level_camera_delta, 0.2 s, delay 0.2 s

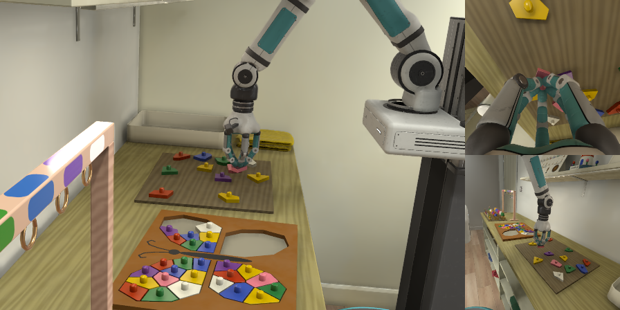R 52 468 1523, 0 100 1, -24 -1 97, 8, tips 0 -12 146, 12 -4 146, 7 10 146, -7 10 146, -11 -4 146. Base. Camera 1313, 2 28 96, 100 -7 0

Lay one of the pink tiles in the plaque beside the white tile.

R467500398499519500492t500512493i482506488m490486489r511486489l518506488 B500500500
